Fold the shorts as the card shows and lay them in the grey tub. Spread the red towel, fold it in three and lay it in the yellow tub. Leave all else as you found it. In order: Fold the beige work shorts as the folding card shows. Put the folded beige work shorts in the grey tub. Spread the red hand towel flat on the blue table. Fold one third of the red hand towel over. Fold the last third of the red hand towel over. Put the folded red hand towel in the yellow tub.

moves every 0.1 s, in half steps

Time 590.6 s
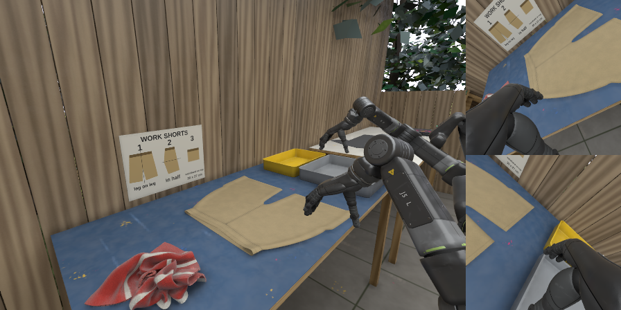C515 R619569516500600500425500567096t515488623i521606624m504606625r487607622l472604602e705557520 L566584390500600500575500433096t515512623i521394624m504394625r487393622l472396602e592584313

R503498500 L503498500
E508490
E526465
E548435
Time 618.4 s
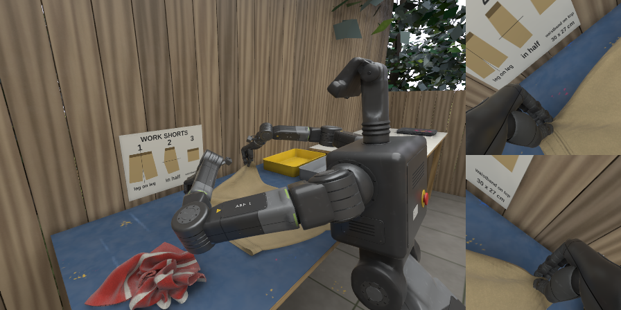C515 R519596552495600505432493573000t517537624i522551626m505549626r488547622l472549609e617555522 L463607472495600505569507428000t516463625i522449626m505451626r488453621l472451609e477580375

R514452483504500501500 L506486497503500503500
R515452481506500503500 L504484498504502504500
R518452478504500504500 L503484497504502504500
R518452476503500503500 L504486496504500504500
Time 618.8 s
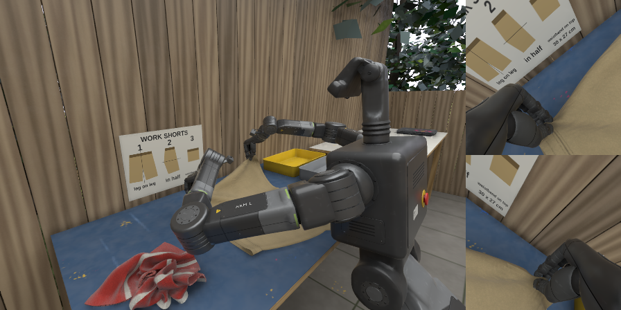C515 R522586548493599508432489572000t517537624i522552626m505549626r488547622l472549609e621550522 L463605472493599508568511428000t516463625i522449626m505451626r488453621l472451609e477580374

R519454474503500503500 L504486496504500504500
R519456474504500504500 L504486496504500504500
R522456474504500504500 L504486496504500504500
R522458471504500504500 L504488496504500504500
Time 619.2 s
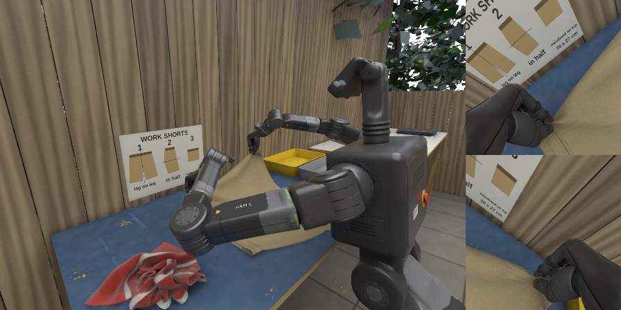C515 R526577543490599511432485572000t517537624i522552626m505549626r488547622l472549609e625547523 L464602471490599511568515428000t516463625i522449626m505451626r488453621l472451609e477580372

R525460468504500504500 L504488496504500504500
R526462467504500504500 L506490494504500504500
R525466468504500504500 L506490494504500504500
R522470471503500503500 L504492496504500504500
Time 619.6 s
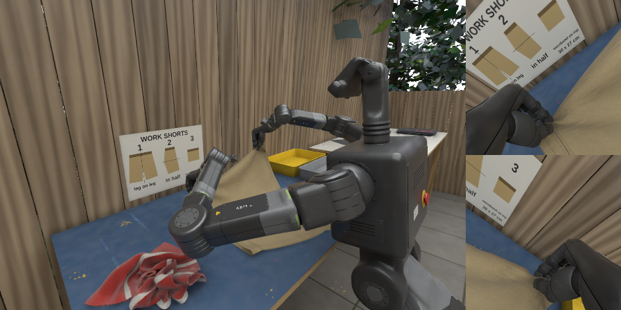C515 R530569537487598515433480572000t517537624i522552626m505549626r488547622l472549609e630544523 L464600471487598514567520429000t516463625i522449626m505451626r488453621l472451609e476580371

R518476476503500503500 L503494497
R512484484 L503496497501500501500
R507492493 L503496497
hold
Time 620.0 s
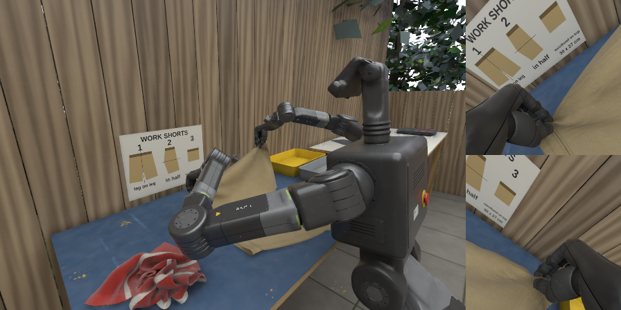C515 R532567534486598516433479571000t517537624i522552626m505549626r488547622l472549609e632543523 L465600470486598515567521429000t516463624i522449626m505451626r488453621l472451609e476580370

hold
hold
B498500500
B491500500
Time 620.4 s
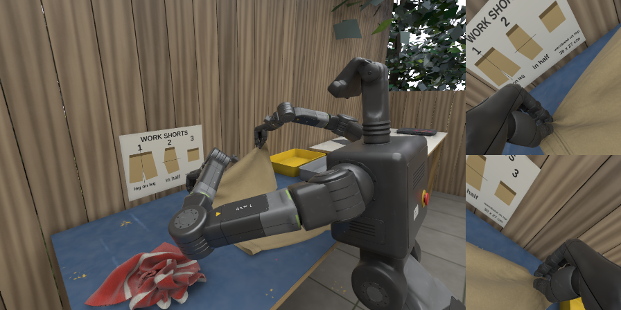C515 R532567534486598516433479571000t517537624i522552626m505549626r488547622l472549609e632543523 L465600470486598515567521429000t516463624i522449626m505451626r488453621l472451609e477580370

B479500500
B466500500
B454500500
B445500500
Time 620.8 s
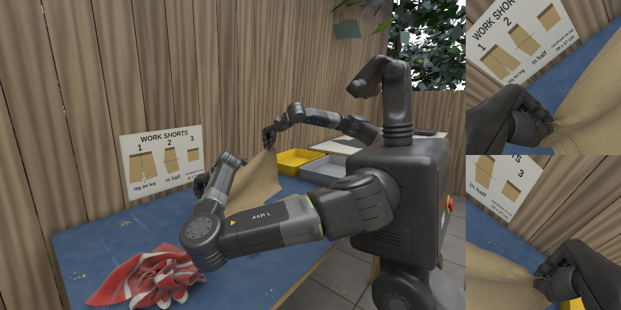C515 R544567522486598516433479571000t517537624i522552626m505549626r488547622l472549609e642542513 L476600458486598515567521429000t516463624i522449626m505451627r488453621l472451609e486580360

B440500500
B437500499
B435500499
B438500500
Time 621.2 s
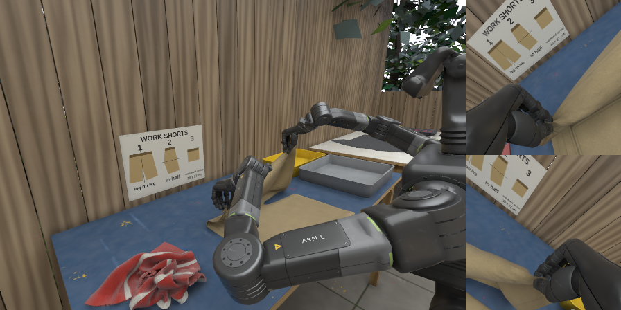C515 R563567502486598516433479572000t517537624i522552626m505549626r488547622l472549609e660543493 L495600438486598515567521429000t516463624i522449626m505451627r488453621l472451609e504580340

B442500500
B449500500
B457500500
B469500500
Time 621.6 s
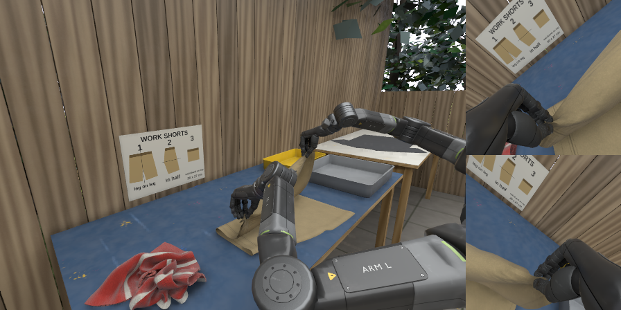C515 R577566486486598516433479571000t517537624i522552626m505549626r488547622l472549609e675543477 L510599423486598515567521429000t516463624i522449626m505451627r488453621l472451609e520580324

B481500500
hold
hold
hold
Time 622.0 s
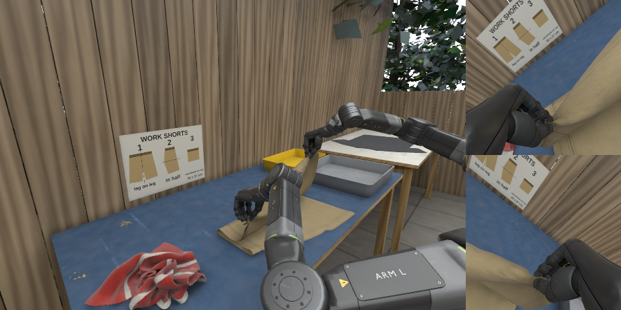C515 R579567485486598516433479571000t517537624i522552626m505549626r488547622l472549609e679543473 L511600421486598515567521429000t516463624i522449626m505451627r488453621l472451609e523580320

hold
hold
hold
hold
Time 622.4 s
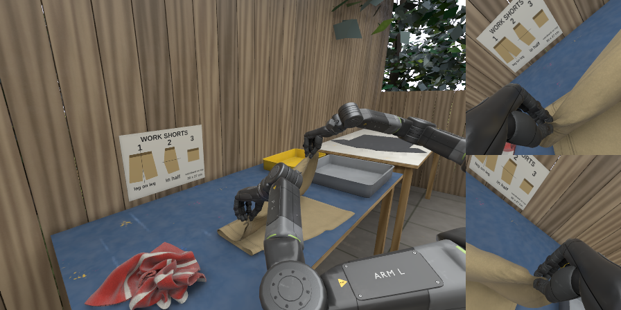C515 R579567484486598516433479571000t517537624i522552626m505549626r488547622l472549609e679542473 L511600421486598515567521429000t516462624i522449626m505451627r488453621l472451609e523580320

hold
hold
hold
E500498
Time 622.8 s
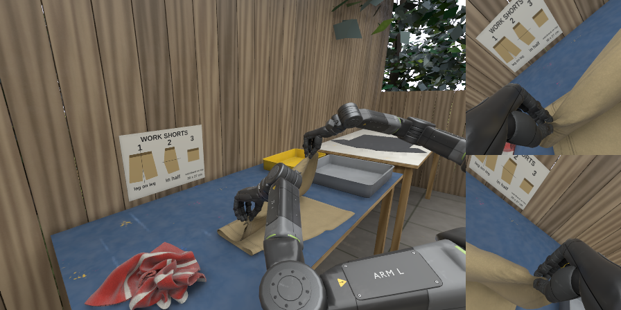C515 R579567484486598516433479571000t517537624i522552626m505549626r488547622l472549609e679543473 L511600421486598515567521429000t516462624i522449626m505451627r488453621l472451609e523580320

E500486
E500468
E500457
E500464
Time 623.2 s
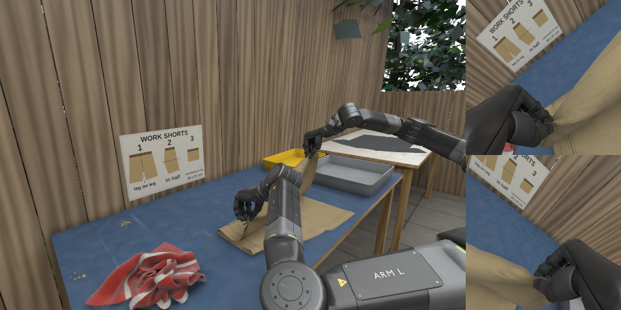C515 R579567484486598516433479571000t517537624i522552626m505549626r488547622l472549609e679543473 L511600421486598515567521429000t516462624i522449626m505451627r488453621l472451609e523580320

hold
hold
hold
hold
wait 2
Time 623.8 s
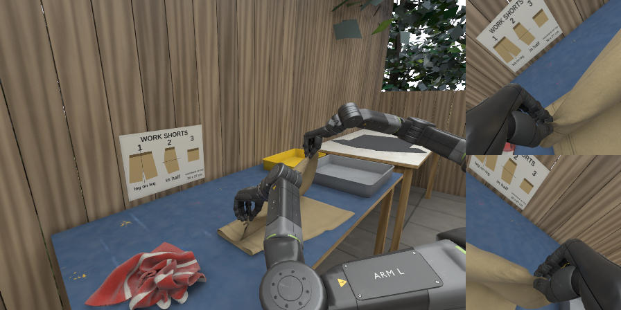C515 R579567484486598516433479571000t517537624i522552626m505549626r488547622l472549609e679543473 L511600421486598515567521429000t516462624i522449626m505451627r488453621l472451609e523580320

R504500496
R507502493 L503498497
R511504491 L504500496501500501500
R512506490 L506502494
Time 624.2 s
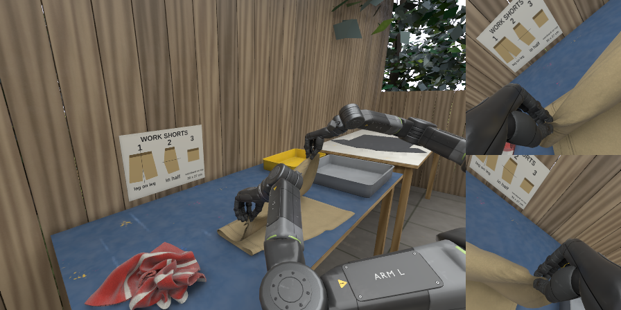C515 R580568483486598516433479571000t517537624i522552626m505549626r488547622l472549609e680543473 L512600420485598516567521429000t516462624i522449626m505451627r488453621l472451609e523580320

R517510485 L506502494501500501500
R519514483 L507502496503500503500
R524518481 L508504494503500503500
R525522480 L508506491503500503500
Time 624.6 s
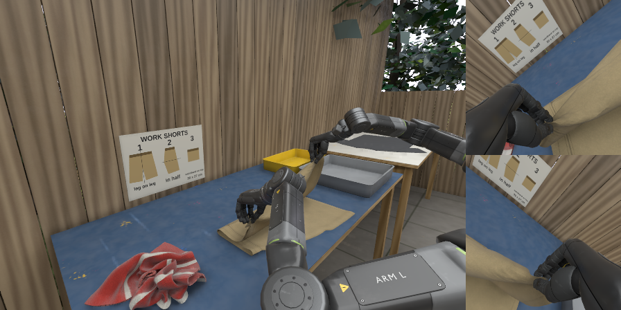C515 R584572479486598516433479571000t517537624i522552626m505549626r488547622l472549609e683544474 L513601419484597517567524429000t516462624i522449626m505451627r488453621l472451609e523581318

R526524478 L508508491503500503500
R526524475 L508508491503500503500
R526526475 L508508491503500503500
R525526477 L508508491504500504500
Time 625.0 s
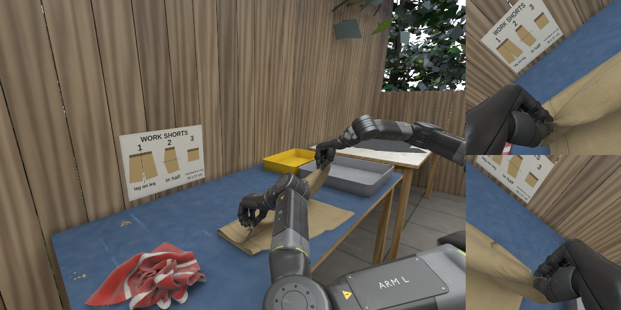C515 R590578475486598516433479571000t517537624i522552626m505549626r488547622l472549609e688547474 L514604418482596519566527430000t516462624i522449626m505451627r488453621l472451609e524583316

R525528477 L508508494
R523528478 L507508493503498503500
R522528480500498500500 L507508493503498503500
R524530481 L507508493504500504500
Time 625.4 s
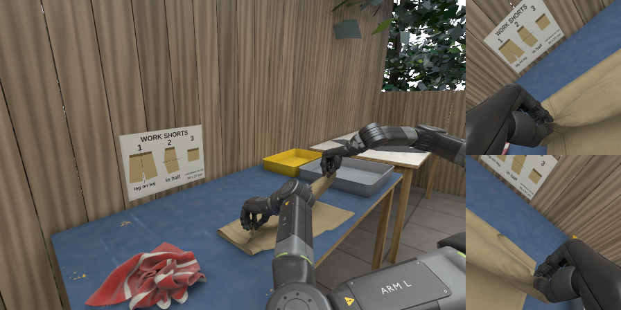C515 R594584470486598516433479571000t517537624i522552626m505549626r488547622l472549609e691550474 L515606417480596522566530431000t516462624i522449626m505451627r488453621l472451609e524584314

R521530481 L507508493504500504500
R521532481 L507508493503500503500
R519532483 L507508493503500503500
R519532483 L507510493504500504500
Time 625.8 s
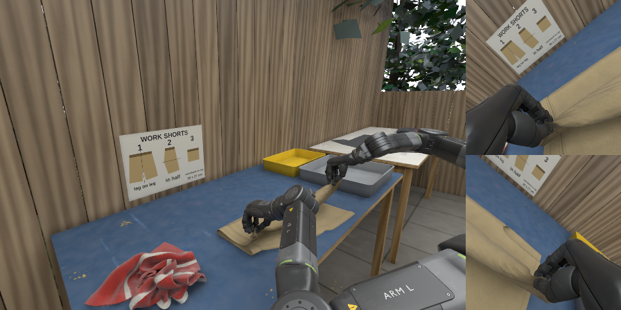C515 R598592467486598516433479571000t517537624i522552626m505549626r488547622l472549609e695553474 L517608416477594524565533432000t516462624i522449626m505451627r488453621l472451609e525586311

R519532483 L507510493
R518532484 L506510494503500503500
R517534485 L506510494504500504500
R517536485 L504510493
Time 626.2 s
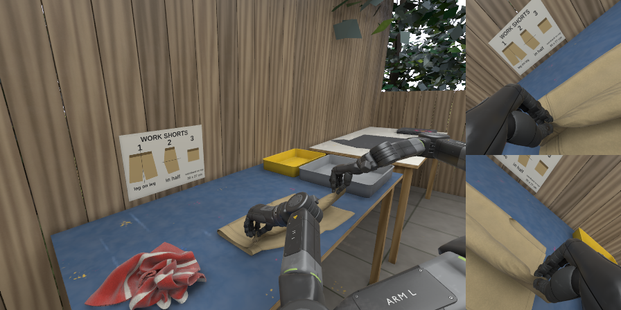C515 R602599464486598516433479571000t517537624i522552626m505549626r488547622l472549609e697557473 L518611415475593527564537433000t516462624i522449626m505451627r488453621l472451609e526588309

R517536485 L504510493503500503500
R517538485 L506510494504500504500
R515536487 L506510494
R514534488 L504510496502500504500
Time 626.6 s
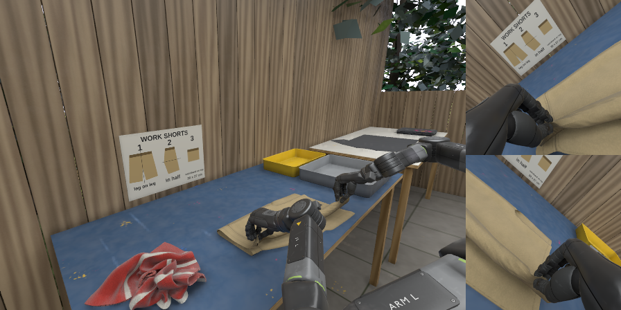C515 R605608461486598516433479571000t517537624i522552626m505549626r488547622l472549609e699561473 L518613414473592529563539433000t516462624i522449626m505451627r488453621l472451609e527589307

R511532491 L503510494503500503500
R508528491e503506500 L503506494503500503500
R507522493 L501504496
R506514494 L503504497501500501500
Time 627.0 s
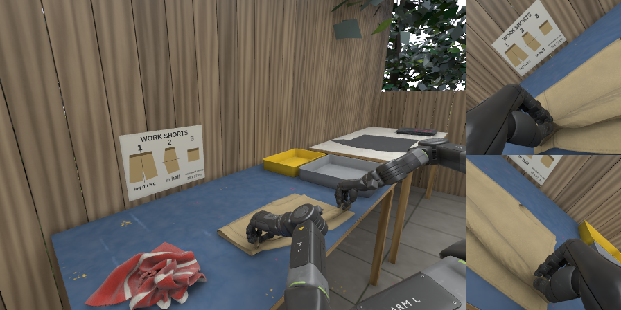C515 R606614459486598516433479571000t517537624i522552626m505549626r488547622l472549609e700563473 L519615413471591530563541434000t516462624i522449626m505451627r488453621l472451609e527591306

R507512496 L501502499
R506508497 L500500497501500501500
hold
hold
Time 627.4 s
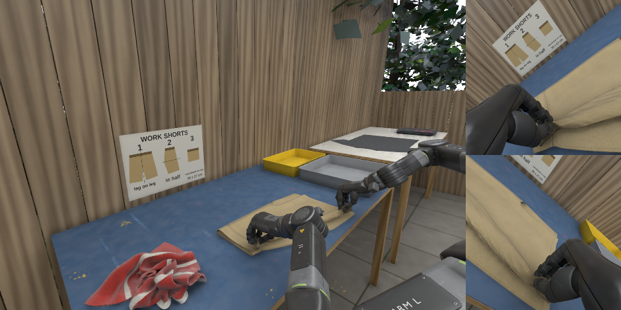C515 R607615459486598516433479571000t517537624i522552626m505549626r488547622l472549609e700564472 L519616413471591531562542434000t516462624i522449626m505451627r488453621l472451609e528591305

R500498500 L501498499
hold
hold
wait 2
R500494500 L500496500
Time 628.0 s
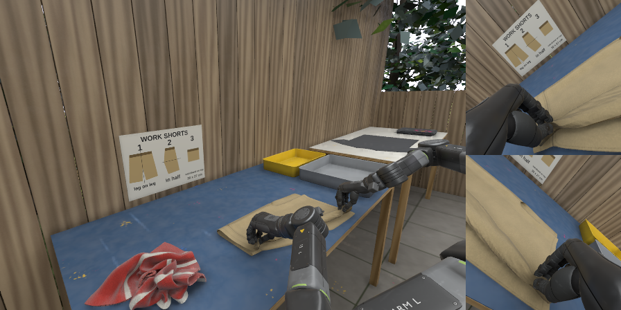C515 R607615459486598516433479571000t517537624i522552626m505549626r488547622l472549609e700564472 L519616413471591531562542434000t516462624i522449626m505451627r488453621l472451609e528591305

R499490501 L499492501
R497484503 L499488501
R496480504 L497486503499500499500
R493474507499500501500 L497482503
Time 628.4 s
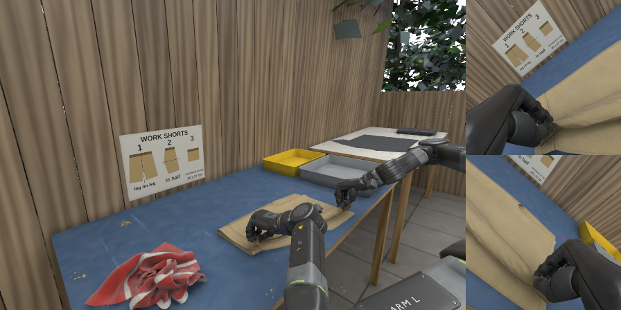C515 R606613460486598516433479571000t517537624i522552626m505549626r488547622l472549609e700563473 L518614414472591530562541434000t516462624i522449626m505451627r488453621l472451609e527590306

R490468510 L496478504499500499500
R489464512 L494476506499500499500e492482512
R488460513 L490474507497500497500
R482456516 L489470509497500497500
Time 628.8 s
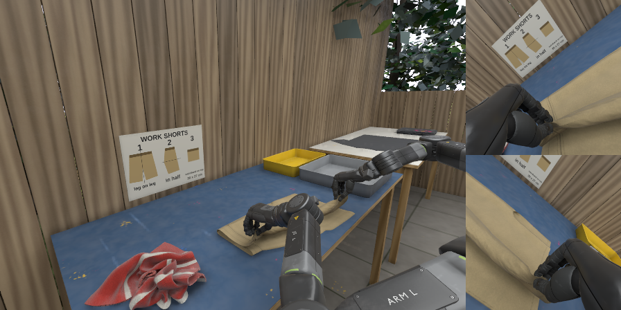C515 R603604463485598515433479571000t517537624i522552626m505549626r488547622l472549609e699560473 L517609415473592528563539433000t516462624i522449626m505451627r488453621l472451609e526587308

R481452517 L490468510497500497500
R481452520 L489468512497498497500
R481454523 L488470513497500497500
R479456522 L488472513497500497500
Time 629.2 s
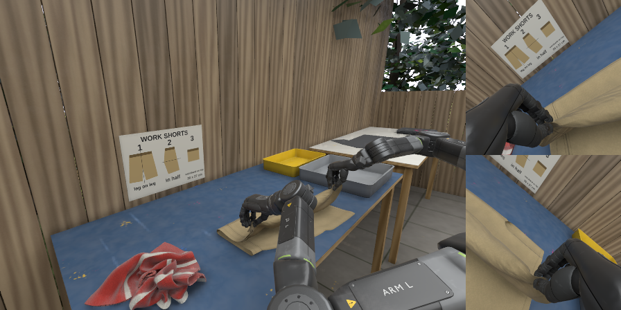C515 R599595468485598515433479571000t517537624i522552626m505549626r488547622l472549609e697556473 L514603418475593526564536432000t516462624i522449626m505451627r488453621l472451609e524585313

R478458520 L488472513497500497500
R478460523 L488474513497500497500
R477464525 L488476513497500497500
R475464526 L486478515497500497500
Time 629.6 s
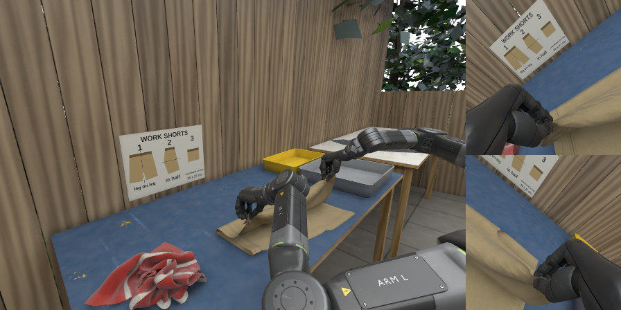C515 R593587473486598515433479571000t517537624i522552626m505549626r488547622l472549609e693552474 L511598421478595524565533431000t516462624i522449626m505451627r488453621l472451609e523582317

R475466526 L486480515497500497500
R475466526 L486482515497500497500
R475468526 L485482516497500497500
R474468528 L483482517
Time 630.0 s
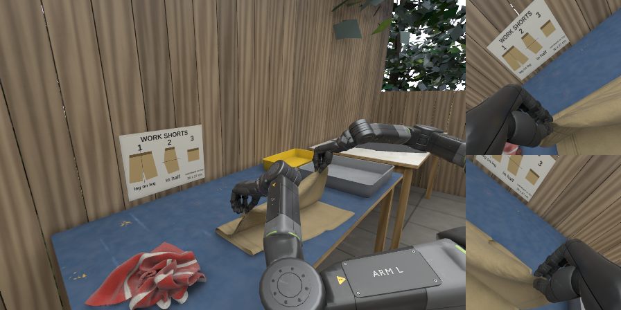C515 R588581480486598515433479571000t517537624i522552626m505549626r488547622l472549609e689550474 L508594425480596521566529431000t516462624i522449626m505451627r488453621l472451609e523580322

R472470529 L483484517499500499500
R471470530e476484499 L483484517499500499500
R471470530e472482498 L481482517499500499500
R471470530 L482484519497500497500
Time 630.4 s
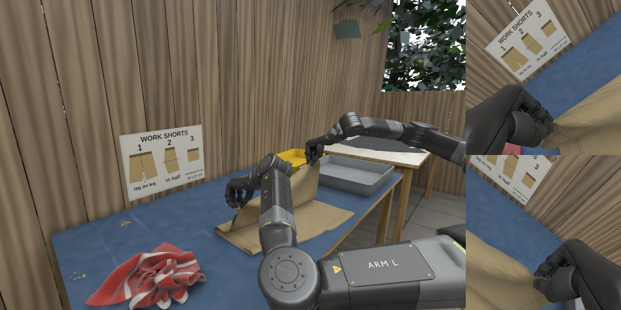C515 R581575487486598515433479571000t517537624i522552626m505549626r488547622l472549609e683547474 L504592429481596520566527430000t516462624i522449626m505451627r488453621l472451609e523578327

R470472532 L482484519
R468476533 L481486520499498499500
R467476535 L479486522499500499500
R467476535 L479488522497500497500
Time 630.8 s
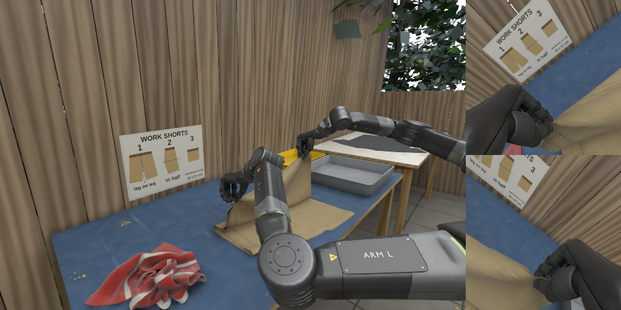C515 R574570494486598515433480571000t517537624i522552626m505549626r488547622l472549609e676545473 L499589434483597518567525430000t516462624i522449626m505451627r488453621l472451609e523576333

R467476535 L479490522
R468478533 L481490520499500499500e502484527
R471482530 L482492519499500499500
R475486526 L485492516
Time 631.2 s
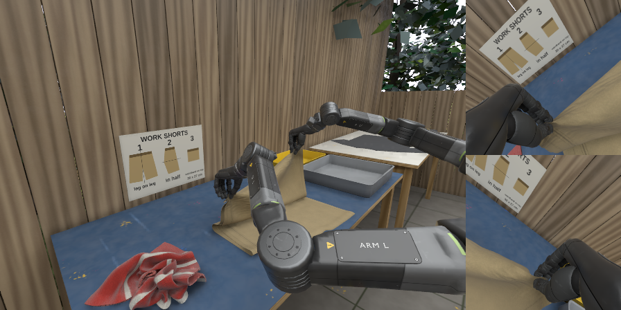C515 R567566502486598515433480571000t517537624i522552626m505549626r488547622l472549609e669543472 L495588439485597516567522429000t516462624i522449626m505451627r488453621l472451609e524573338

R478486523 L488496513499500499500
R483490517 L488496510
R486492515 L492496509
R490494510 L494496506
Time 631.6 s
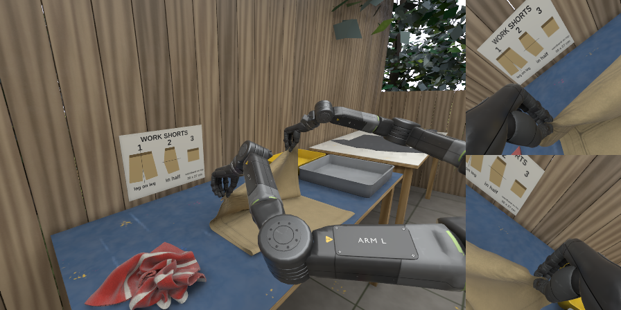C515 R563565506486598515433479571000t517537624i522552626m505549626r488547622l472549609e663542471 L492588441485598516567521429000t516462624i522449626m505451627r488453621l472451609e525571341

R494496506 L497496503
R500496503 L499496501
hold
hold
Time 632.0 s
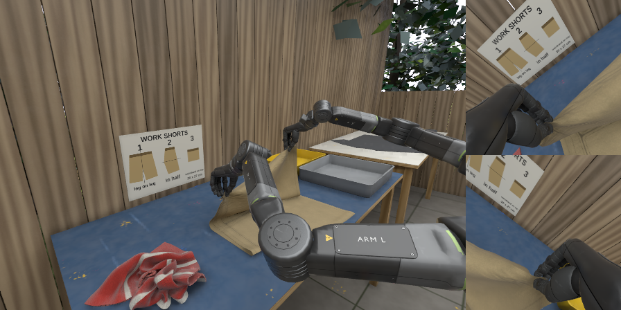C515 R562565507486598515433479571000t517537624i522552626m505549626r488547622l472549609e662542470 L492588442485598516567522429000t516462624i522449626m505451627r488453621l472451609e525571342

hold
hold
hold
hold
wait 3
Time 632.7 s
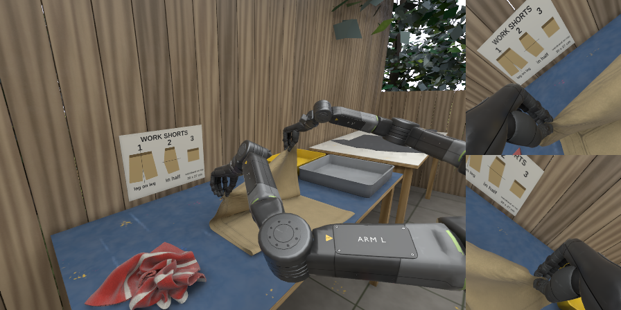C515 R562565507485598515433479571000t517537624i522552626m505549626r488547622l472549609e662542470 L492588442485598516567522429000t516462624i522449626m505451627r488453621l472451609e525571342

L501498499499500499500
hold
hold
hold
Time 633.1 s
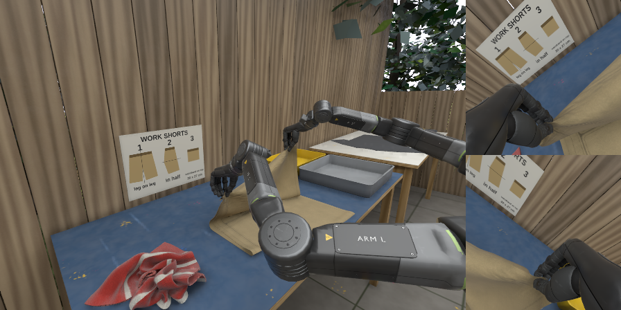C515 R562565507485598515433479571000t517537624i522552626m505549626r488547622l472549609e662542470 L492588442486598515567521429000t516462624i522449626m505451627r488453621l472451609e525571343

hold
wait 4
R496490504499500499500 L501494499
R489484509 L500492500
R488480510499500499500 L499490501
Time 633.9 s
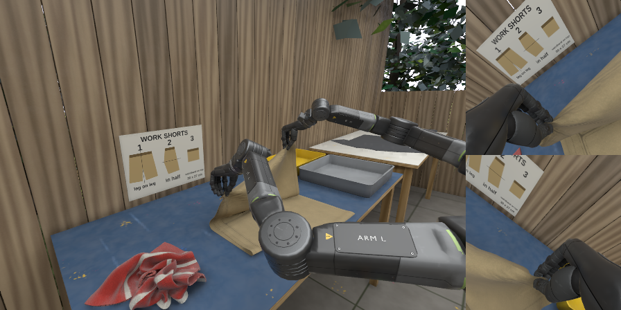C515 R561563508486598514433480571000t517537624i522552626m505549626r488547622l472549609e660541470 L491587442486598515567521429000t516462624i522449626m505451627r488453621l472451609e525571343

R489482512499500499500 L499490501
R489480512499500499500 L500490503
R492482512499500499500 L500490503
R496486504
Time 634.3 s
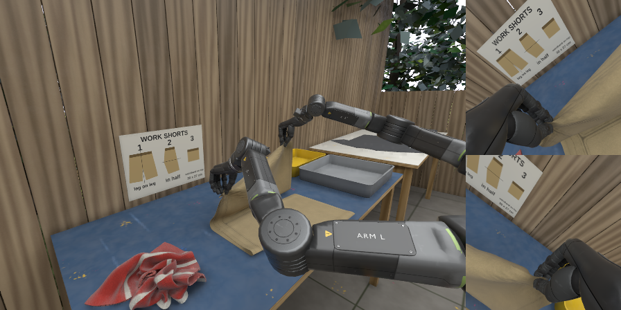C515 R558560511488598512432483572000t517537624i522552626m505549626r488547622l472549609e655539467 L491586443486598515567521429000t516462624i522449626m505451627r488453621l472451609e525570344

hold
hold
hold
hold
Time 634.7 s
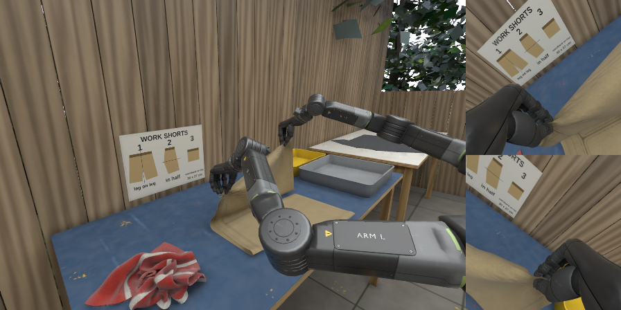C515 R558559511488598513432482572000t517537624i522552626m505549626r488547622l472549609e654539467 L491586443486598515567521429000t516462624i522449626m505451627r488453621l472451609e525570344

hold
hold
hold
hold
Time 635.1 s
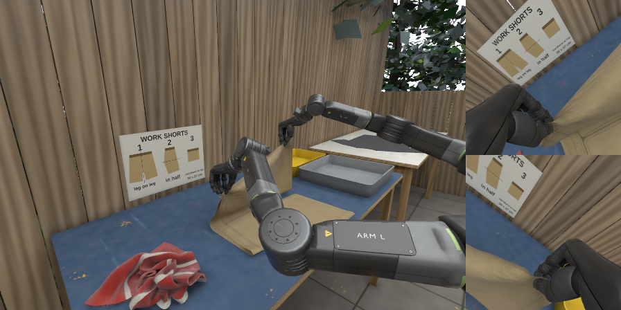C515 R558560511488598513432482572000t517537624i522552626m505549626r488547622l472549609e654539467 L491586443486598515567521429000t516462624i522449626m505451627r488453621l472451609e525570344

hold
hold
hold
hold
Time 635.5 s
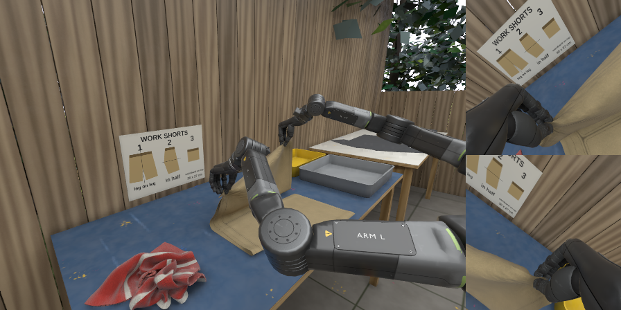C515 R558560511488598513432482572000t517537624i522552626m505549626r488547622l472549609e654539467 L491586443486598515567521429000t516462624i522449626m505451627r488453621l472451609e525570344

hold
hold
hold
hold
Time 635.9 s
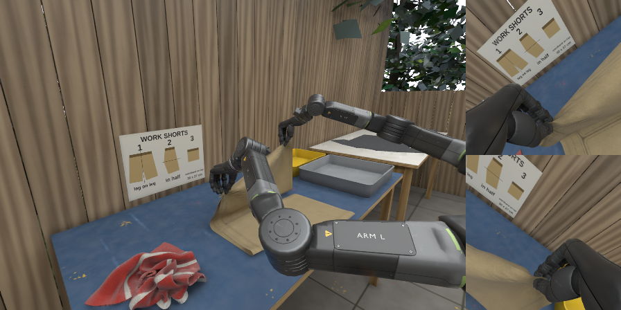C515 R558560511488598513432482572000t517537624i522552626m505549626r488547622l472549609e654539467 L491586443486598515567521429000t516462624i522449626m505451627r488453621l472451609e525570344

hold
hold
R503498497
R506500494 L503498497
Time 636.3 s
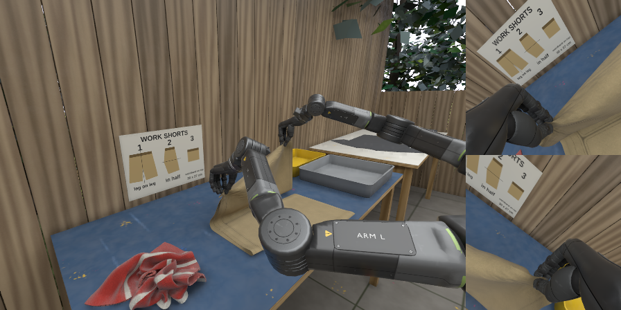C515 R558560511488598513432482571000t517537624i522552626m505549626r488547622l472549609e654539467 L491586443486598515567521429000t516462624i522449626m505451627r488453621l472451609e525570344

R508500494 L506498494
R511502491 L507498493
R514502488 L508500491
R515504487 L510500490501500501500
